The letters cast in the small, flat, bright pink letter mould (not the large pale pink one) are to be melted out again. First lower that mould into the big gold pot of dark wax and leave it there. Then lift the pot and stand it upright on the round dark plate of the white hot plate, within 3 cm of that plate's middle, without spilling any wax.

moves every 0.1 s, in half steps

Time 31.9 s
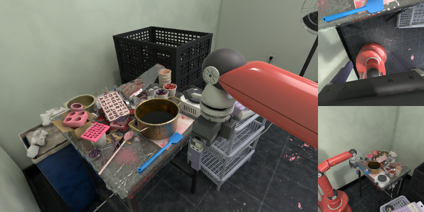C535 R530594325500600500568500573110e584558261

R502500500500500500484
R493498503
R483494506
R462486511500498502500
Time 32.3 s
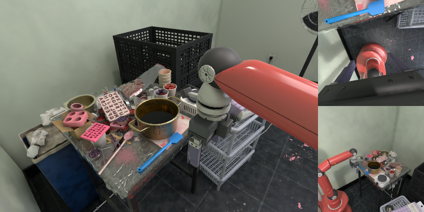C535 R528593326500600500568500573094e582558262

R439480518501496504500
R418476525503492507500
R405476529505488507500
R399478530507486509500
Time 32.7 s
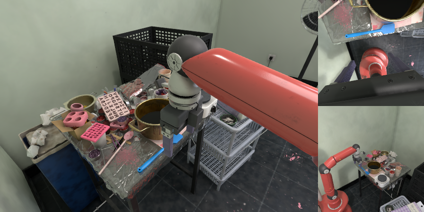C535 R509588331496600502563501578094e572557271

R397484530509484511500
R395488530508484513500
R395494530508484513500
R397496530508484513500
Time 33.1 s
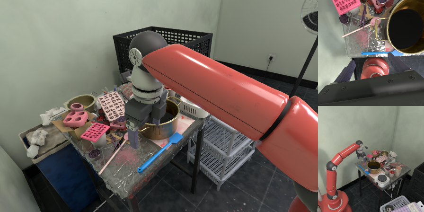C535 R486586338487599507553501585094e559559281

R397498530508484513500
R397500530507484511500
R397502530507486511500
R401506528505490509500
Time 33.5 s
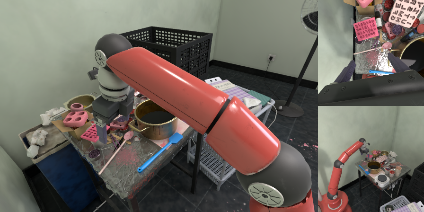C535 R463587344479597510543500590094e544564292

R408512525505492507500
R422516521
R445514516501498504500
R470508510
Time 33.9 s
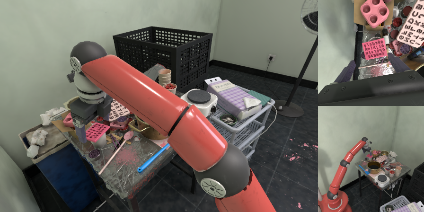C535 R449590348476596511541500591094e528574300

R489500505
R500498500500500500500
hold
hold
hold
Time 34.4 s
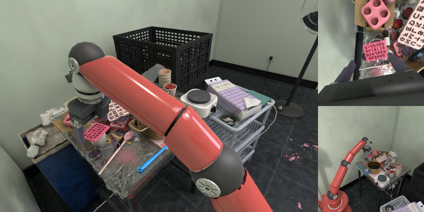C535 R447590349476596511541500591094e526575301

R502498500
R501500504
R496504514
R493512523
R490526525500498500500
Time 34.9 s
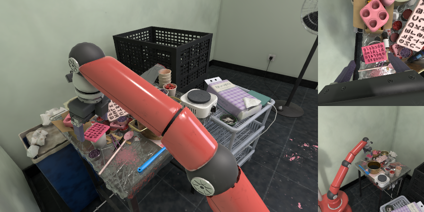C535 R446592351476596511541500591094e524578303

R493534521
R498534512
R501526504
R502512500
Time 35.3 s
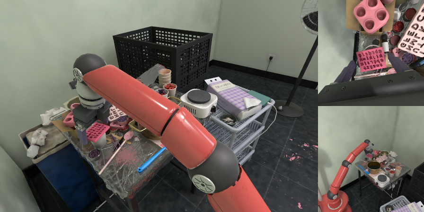C535 R445599354476596511540500592094e526577303

R502504500
hold
hold
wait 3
R504496499
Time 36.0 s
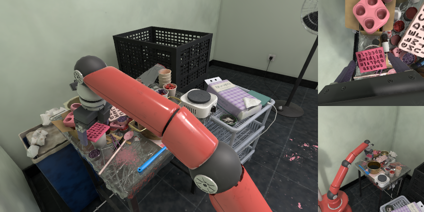C535 R445600354476596511540500592094e526576303

hold
hold
hold
R504498501500500500473
hold
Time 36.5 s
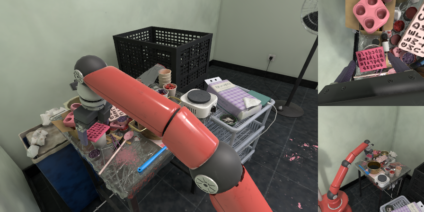C535 R445599354476596511540500592087e527576303

hold
hold
R502496498
R504486499
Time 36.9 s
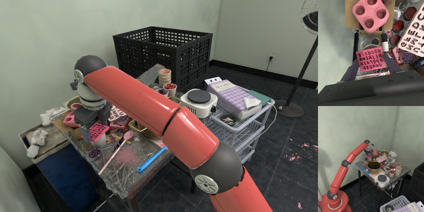C535 R445599354476596511540500592071e527576303

R510474499500500502495
R525456506500498502500
R544444514502492500500
R567452526500480498500
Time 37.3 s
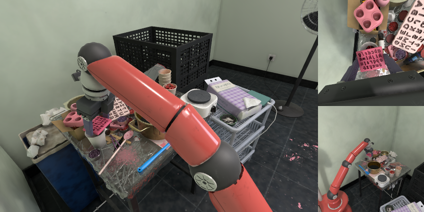C535 R450591355475596511537499593071e527577305

R586470534499470494500
R595484540497462493500
R597494540499458494500
R599500542499458494500
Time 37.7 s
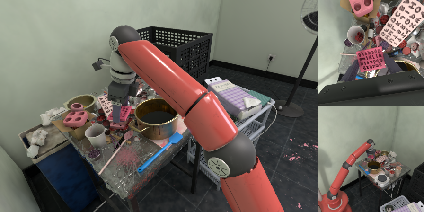C535 R466587362477597504516500599070e537573309

R597500542499460494500
R591504543499466494500
R582508538501474496500
R563512527500486498500
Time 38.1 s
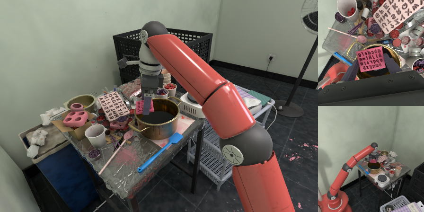C535 R488588373481598497486500599070e545572313

R542512516
R521508509
hold
hold
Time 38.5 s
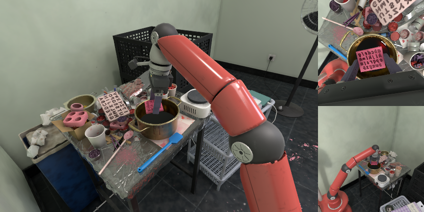C535 R494590375481598497485500599070e549570312

hold
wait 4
R502512498
R502530498
R502554498
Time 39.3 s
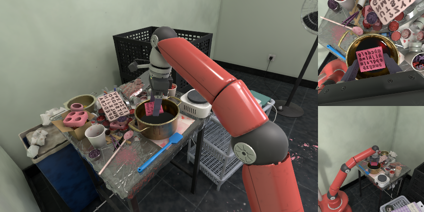C535 R494593375481598497485500599070e550569310

R502574498
R502572498
R502558498
R502542500
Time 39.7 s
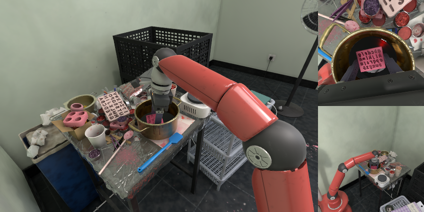C535 R494608375481598496485501599070e553566306

R502526500
R502512500
hold
hold
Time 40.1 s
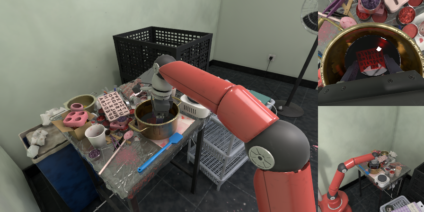C535 R494612375481598497485500599071e553566305

R500498498
R500498498500498500516
hold
hold
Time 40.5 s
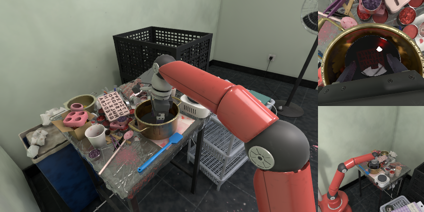C535 R494612375481598497484500599086e553566305

hold
hold
R502486498
R502468498
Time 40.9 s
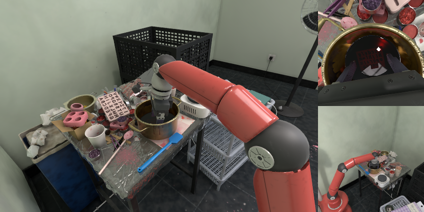C535 R494611375481598496484500599086e553566305

R503438496503500496500
R503416492505500493460
R509410481506502487460
R515420466508502483460
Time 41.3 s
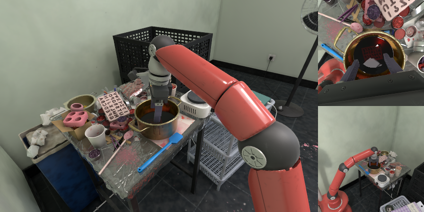C535 R495595373487599499484498599065e550567307

R520450442509500481465
R525478425508500483500
R522504432506500489500
R515514454503500494500
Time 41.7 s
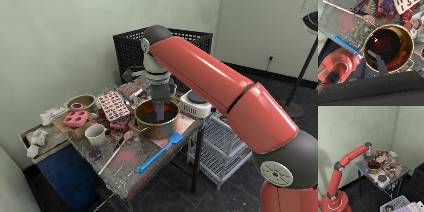C535 R498589361497600505484494599030e554563295

R507514477
hold
hold
hold
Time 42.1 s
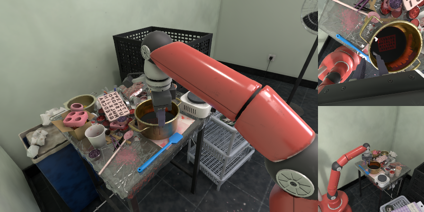C535 R499591356499600506484494599030e555561292

hold
hold
hold
hold
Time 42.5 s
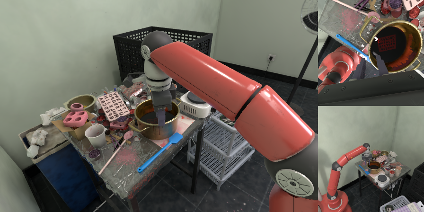C535 R499591356499600506484494599030e555561292

R502512500
R502530502
R502552502
R502564502500500500488
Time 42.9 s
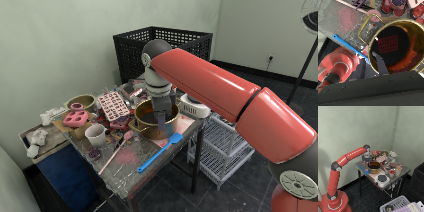C535 R499597357499600506484494599030e556561291

R502556502
R502538502
R502518502
hold
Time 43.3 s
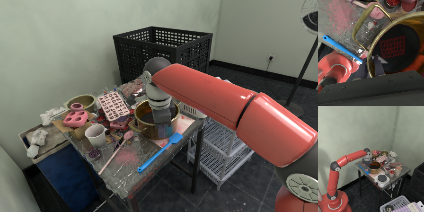C535 R499607357499600506484494599018e557561290

hold
hold
hold
hold
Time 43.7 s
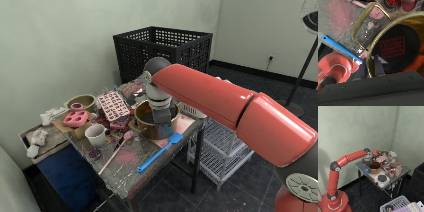C535 R499606357499600506484494599018e557561290

R502498498500500500482
hold
hold
hold
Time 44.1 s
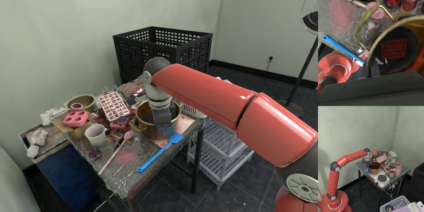C535 R499606357499600506484494599003e557561290

R502494500
R502486500
R502466500
R502444500
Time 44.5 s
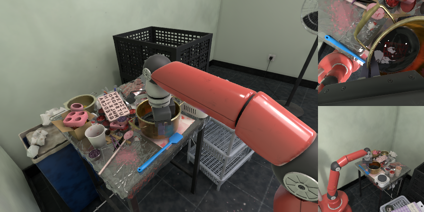C535 R499605357500600504484496599003e557561291

R506424503
R511414506
R524420514
R541440526
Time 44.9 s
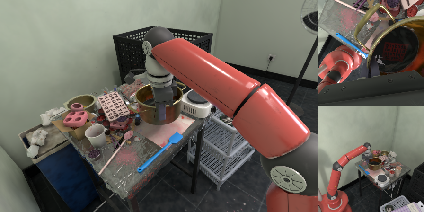C535 R501587358500600505484495599003e554562294

R559462537
R574482545
R582494548
R584498550
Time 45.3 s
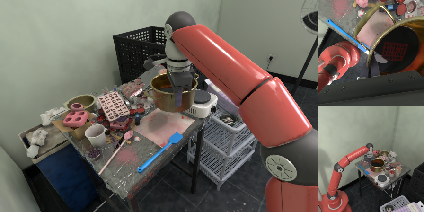C535 R514583366499600505484495599003e557563298

R584498548
R584498550
R580500548
R574502545
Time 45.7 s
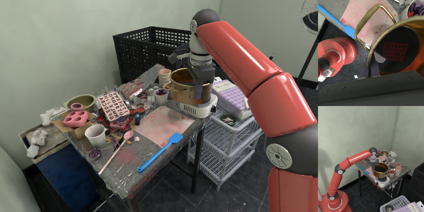C535 R534584378499600505484495599003e561564302

R560506535
R543508524
R524506514
R511502506
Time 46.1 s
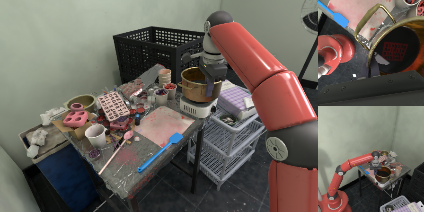C535 R543586384499600504484495599003e563564305

hold
hold
hold
R500496498504500501500
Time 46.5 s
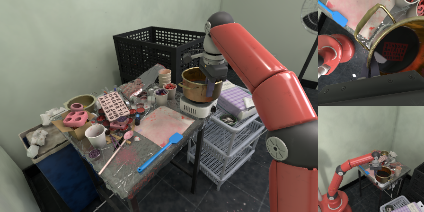C535 R544586384499600505484495599003e563564305

hold
R500498498
R500502500
R500506498
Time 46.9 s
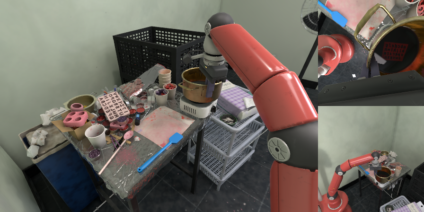C535 R544587384499600505484495599003e564564304

R500506498
R500506498
R500504500
hold
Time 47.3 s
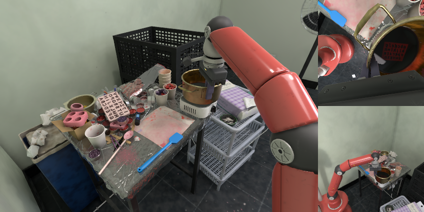C535 R544589384499600506484494599003e564563303

hold
R502502500500500500523
hold
R502502500500500502500
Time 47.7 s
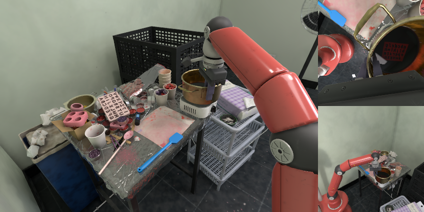C535 R544589384500600506484495599018e564563303

hold
R500498498
hold
R500492498500500500540
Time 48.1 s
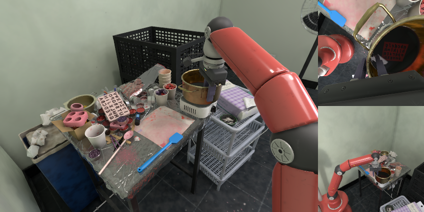C535 R544589384499600505484494599026e564563303

R500482498
R501464496
R501440494
R504432488502500500500
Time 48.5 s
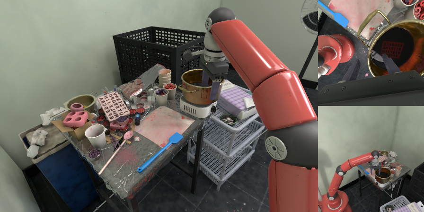C535 R543581384499600506484494599066e563565307

R505440477508500501500
R509452453
R513466421
R515480407496500499500
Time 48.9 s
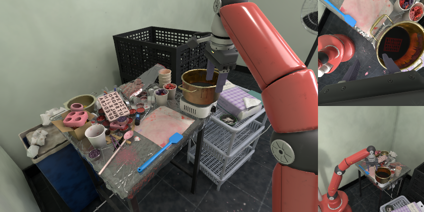C535 R545571374499600509484491598066e565562299

R515486407
R512492429496500499500
R509494451
R506496475
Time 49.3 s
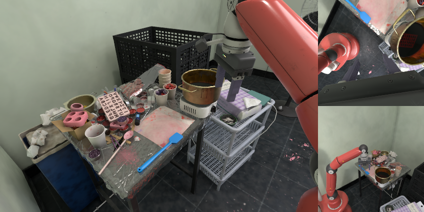C535 R548569359499600507484493599066e568558285

hold
hold
R502500500
hold
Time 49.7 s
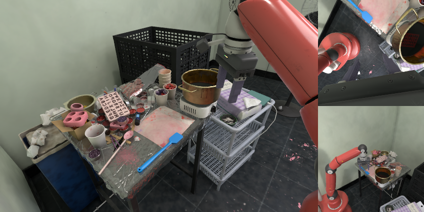C535 R548569357499600507484493599066e569558284

hold
hold
hold
hold
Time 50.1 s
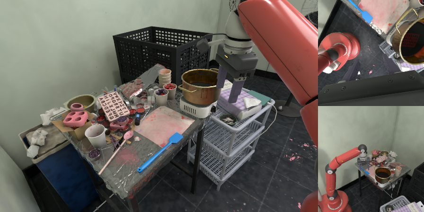C535 R548569357499600507484493599066e569558284

hold
hold
hold
hold
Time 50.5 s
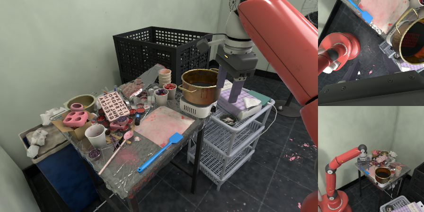C535 R548569357499600507484493599066e569558284

hold
hold
hold
